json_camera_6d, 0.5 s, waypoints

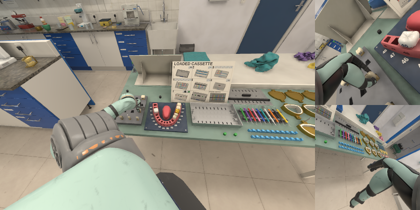R 483 247 267, 5 68 73, 78 -49 39, 81, tips 13 -10 103, 18 89 104, 3 90 105. L -128 31 796, 5 68 74, -10 74 -67, 8, tips 13 -24 104, 13 -52 106, 5 -37 58. Base. Head 52 45. Camera 1430, -5 -68 -74
{"right": {"position": [0.483, 0.247, 0.267], "rotation": [-0.622, -0.553, 0.555, 0.781, -0.485, 0.392], "gripper": 0.081, "thumb": [0.013, -0.010, 0.103], "index": [0.018, 0.089, 0.104], "middle": [0.003, 0.090, 0.105]}, "left": {"position": [-0.128, 0.031, 0.796], "rotation": [0.994, 0.035, -0.103, -0.096, 0.736, -0.670], "gripper": 0.008, "thumb": [0.013, -0.024, 0.104], "index": [0.013, -0.052, 0.106], "middle": [0.005, -0.037, 0.058]}, "base": [0.000, 0.000, 0.000], "head": [0.899, 0.784]}

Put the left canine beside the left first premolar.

{"right": {"position": [0.483, 0.247, 0.267], "rotation": [-0.622, -0.554, 0.554, 0.781, -0.485, 0.393], "gripper": 0.081, "thumb": [0.013, -0.010, 0.103], "index": [0.018, 0.089, 0.104], "middle": [0.003, 0.090, 0.105]}, "left": {"position": [-0.114, -0.006, 0.745], "rotation": [0.998, -0.065, -0.017, 0.036, 0.732, -0.681], "gripper": 0.000, "thumb": [0.014, -0.037, 0.100], "index": [0.015, -0.040, 0.102], "middle": [0.005, -0.037, 0.054]}, "base": [0.000, 0.000, 0.000], "head": [0.898, 0.784]}
